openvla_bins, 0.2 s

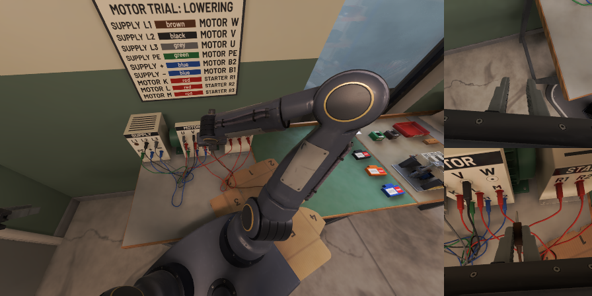R -44 -18 667, -5 18 98, 99 -8 7, 11. L -616 197 474, 10 19 98, 98 16 -13, 24. Base. Head -31 52. Camera 749, 0 -62 -78

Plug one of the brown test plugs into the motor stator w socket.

104 127 147 129 126 124 0 128 128 128 128 128 128 56 128 128 128 128 128
